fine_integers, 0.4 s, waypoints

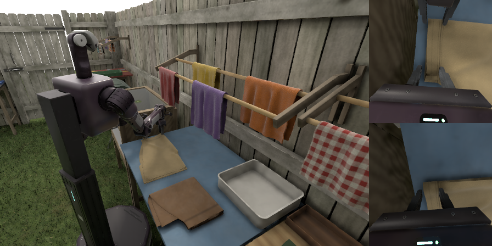R 573 -11 48, 0 0 -100, -46 -89 0, 41. L 454 52 51, 36 -19 -91, -46 -89 0, 43. Base. Camera -465 -957 811, 74 51 -44, 56 -83 -1
57263,-1147,4845,30508,-7494,-65,4137,45354,5182,5117,28917,-7075,6140,4283,0,0,0

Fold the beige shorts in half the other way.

57747,-1171,2386,29739,-7295,-349,4637,46316,4045,2632,28242,-6637,5687,4583,-3,1,0
